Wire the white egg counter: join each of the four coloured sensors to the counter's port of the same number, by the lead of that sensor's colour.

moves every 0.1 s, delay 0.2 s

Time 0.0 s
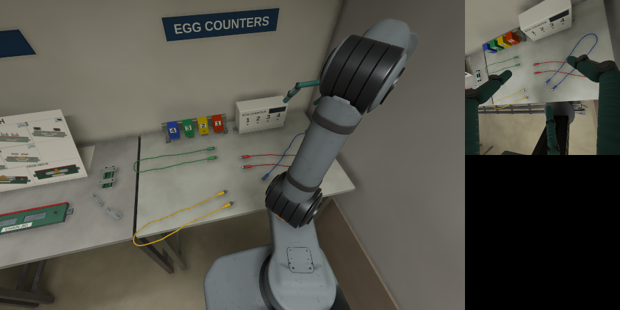C551 R557616392466587535574503567128e546541322

hold
B500505500
B500518500
B500534500
B500545499
B500548499
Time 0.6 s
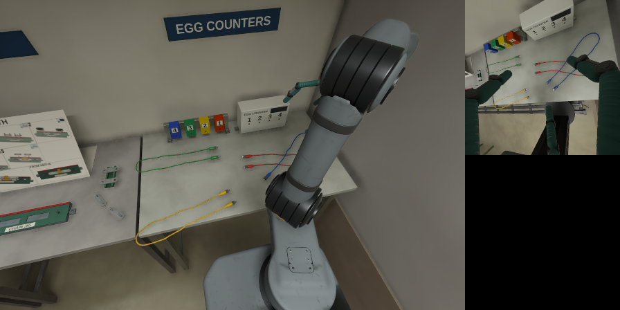C551 R557617392465587534574503567128e546542322

B500541500
B500526500
hold
hold
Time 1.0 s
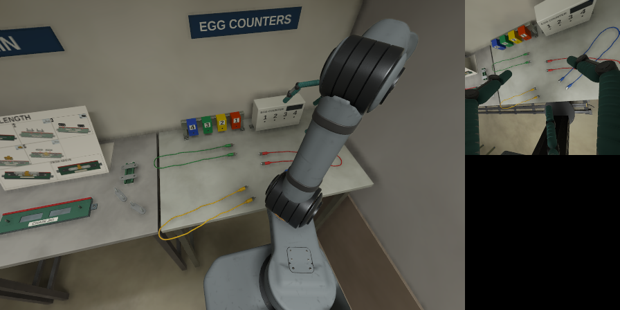C551 R558616392466588535575502567128e548541323

hold
hold
hold
hold
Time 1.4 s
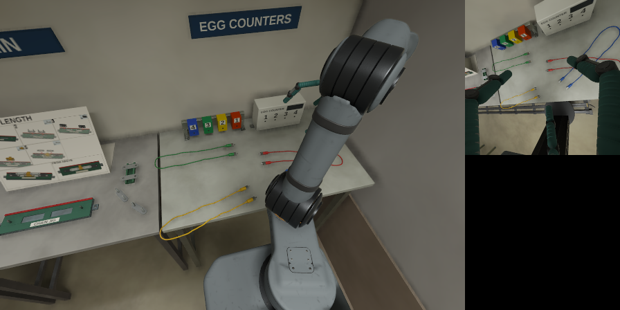C551 R557616392466587534575503567128e545542322

hold
R502507500501495499460
R502513500503490498460
R502517501504487498460
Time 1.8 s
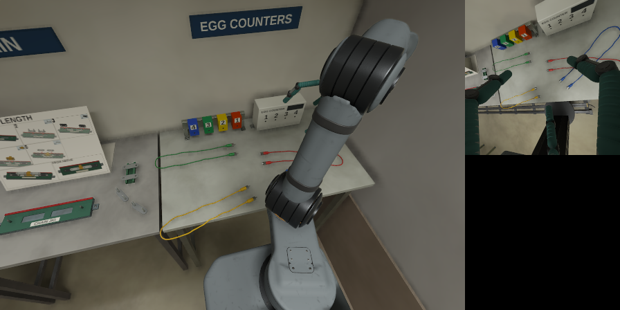C551 R557617392466588534572502569127e546542323

R503519501505484498460
R503519501506483498460
R503518500505483498460
R503517500505483497460
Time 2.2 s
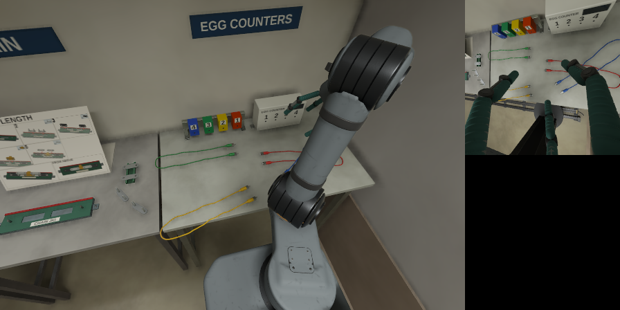C551 R558624392461586532557495582100e550543325

R502516501506483497460
R502516500506483498464
R502515499505483498500
R502514500505484498500
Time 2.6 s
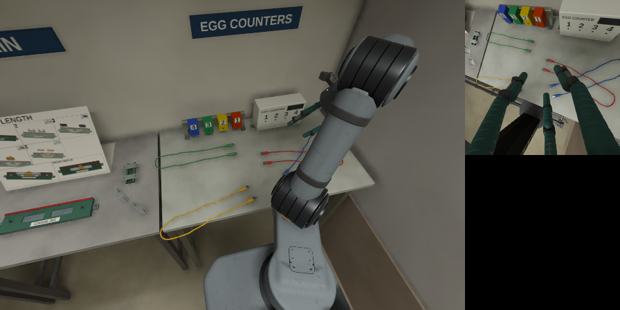C551 R559632392456585528533486593064e556545330

R502514500505484498500
R502514500506483499500
R502514500506483499500
R502514500506483499500
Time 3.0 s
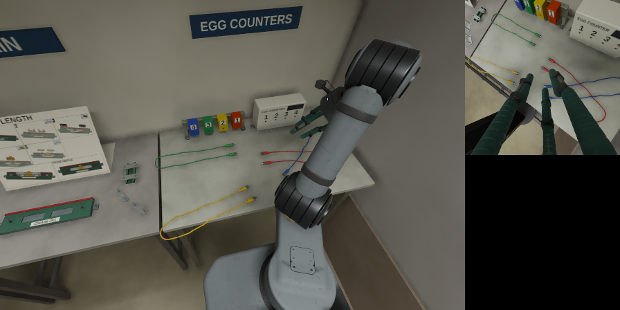C551 R560638392452585523508478597042e562548335

R502513500506483499500
R502513500506483499500
R502513500506483500500
R502513500506484500500
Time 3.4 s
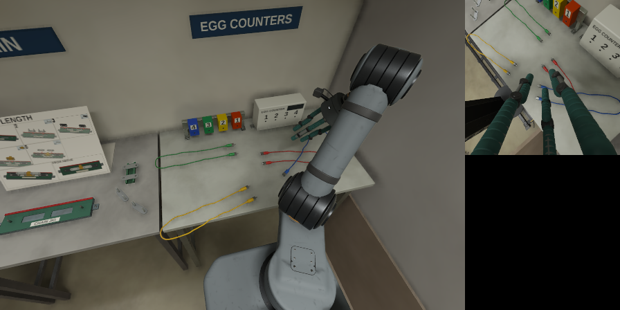C551 R561645392447583516479469593042e569553341

R502513500506484500500
R501512500506483500500
R501512500506483501500
R502513500507484501500
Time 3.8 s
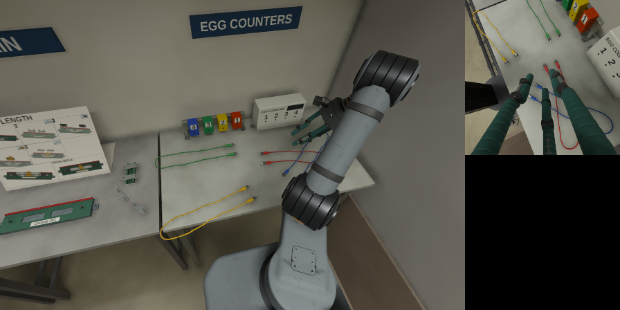C551 R562651392443582509456461581042e574558346

R502513500507484501500
R501512500506483501500
R502513500506483501500
R502513500506484502500
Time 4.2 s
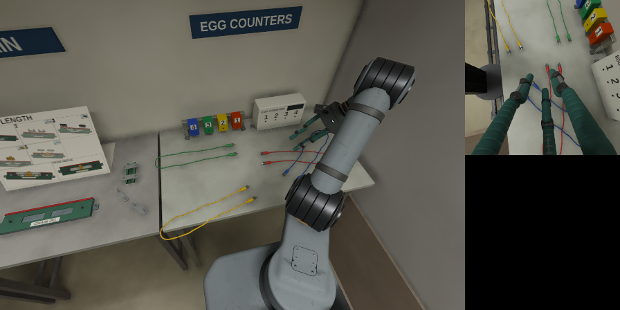C551 R562655393440580503440453565042e578563350

R502513500507484503500
R503513499507483502500
R502513499506483502500
R501514500506484503500
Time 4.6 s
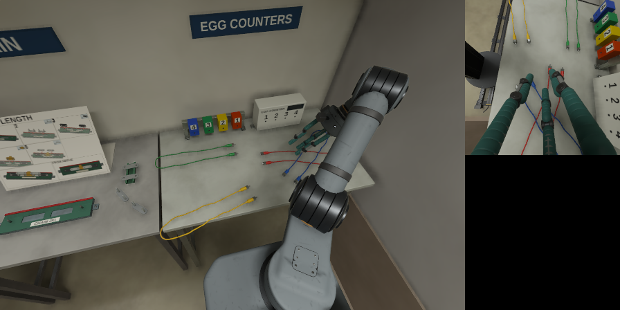C551 R563661392438578495428446543042e582570355

R501514500506484503500
R503514500506484503500
R502515499507484503500
R502516499507484504500
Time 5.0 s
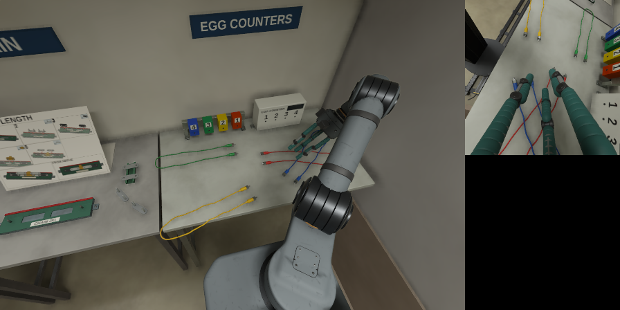C551 R564667392437577486422440518042e585579360

R502516500506484504500
R501517500506483503500
R501518499506483503500
R500518499506484504500
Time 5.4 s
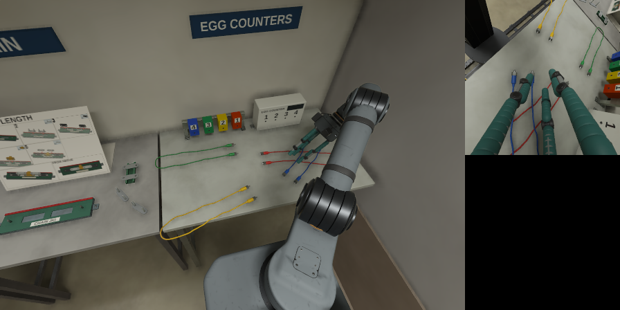C551 R565674392437574477425435493042e587589364

R500519499506485504500
R500519499505488503500
R499516499504491502500
R499509499502495501500
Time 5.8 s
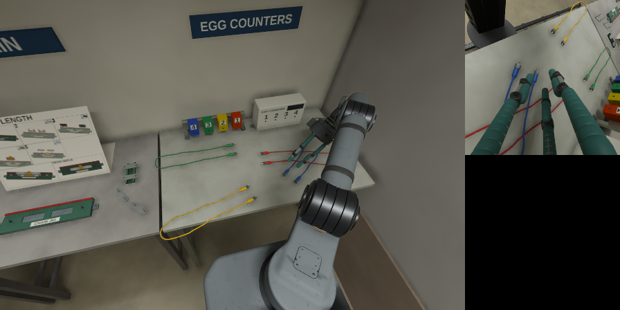C551 R565682392440573468433432470042e586601367

hold
hold
hold
R496511499500501500488
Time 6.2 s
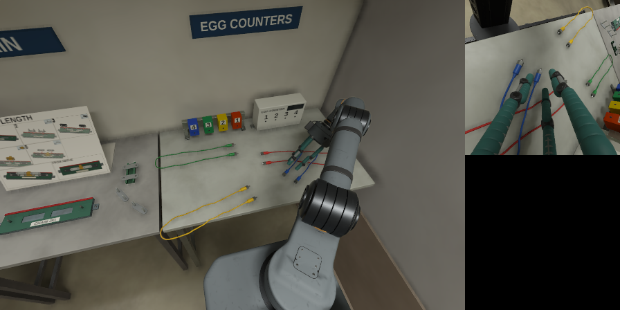C551 R565686391441573466436432464042e586607368

R491522497500502500500
R490524497500502500500
R493520497
R496513498
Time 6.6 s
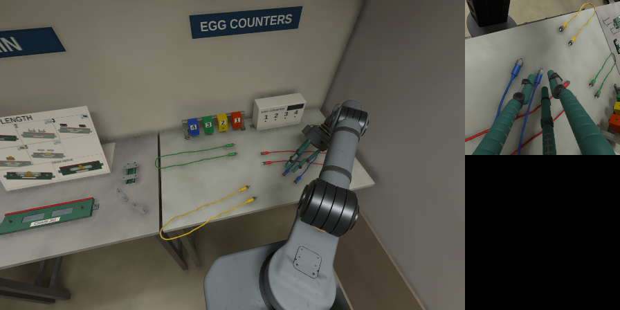C551 R562692390440573467436432465030e585608369

R499507500500501500470
R499507500
hold
hold
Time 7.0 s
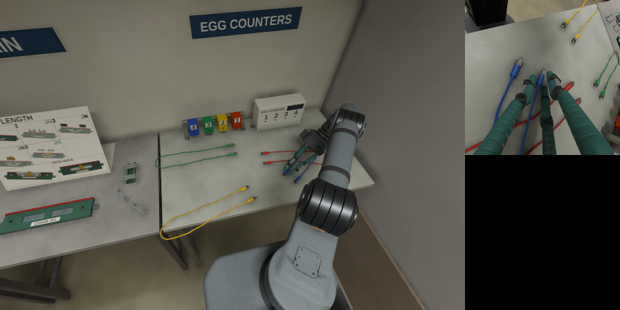C551 R561695390440573468436432466026e585610370

hold
hold
hold
hold
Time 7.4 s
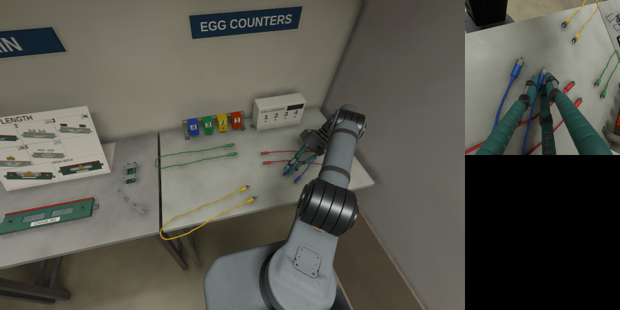C551 R562696390440573468435432466019e585611370

hold
hold
hold
hold
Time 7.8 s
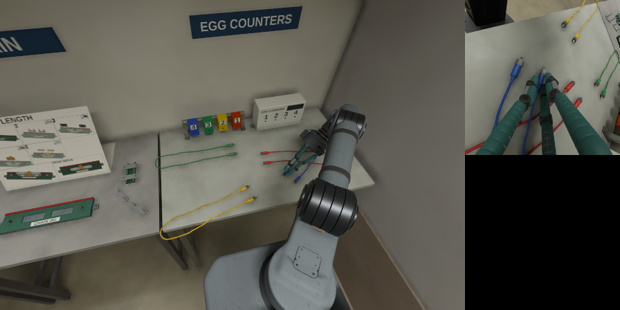C551 R562696390439573468435431466018e585611369

R498496501501502498500
R498486501502506495500
R499477502502511493500
R502474503501515492500
R504477505500516492500
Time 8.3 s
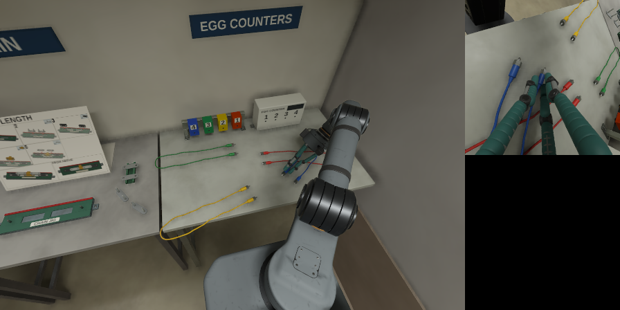C551 R561693390441575472432434468018e584603368

R505481509500516492500
R505485513500516491500
R507488515499516491500
R508492516499516492500
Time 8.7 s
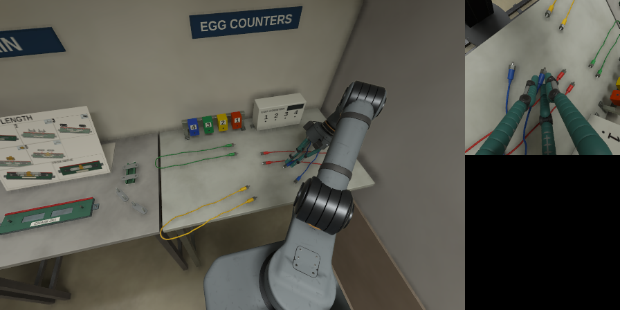C551 R563683393447584489417446488018e581580363

R509495517499516493500
R509498518499516493500
R509498518499517493500
R508499518498517494500
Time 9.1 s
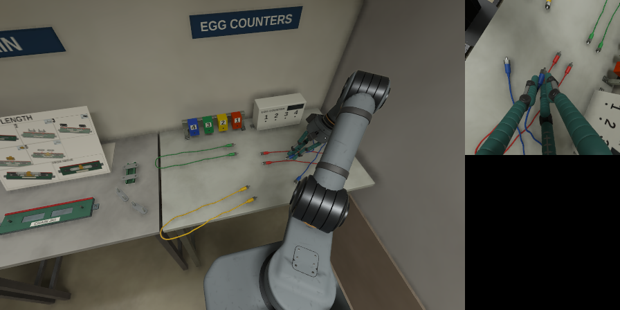C551 R566679400454589498411455507018e578576362

R508499517498517495500
R508499517498518496500
R509499517498518497500
R509499518498518498500
